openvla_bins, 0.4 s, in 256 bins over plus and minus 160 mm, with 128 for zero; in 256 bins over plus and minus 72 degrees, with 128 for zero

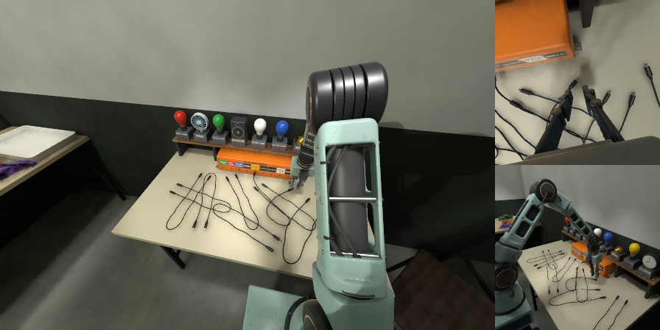R 233 98 808, 2 60 80, 99 7 -8, 26. Base. Camera 1512, 0 -73 -68

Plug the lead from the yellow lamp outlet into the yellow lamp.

127 127 128 128 133 132 48 128 128 128
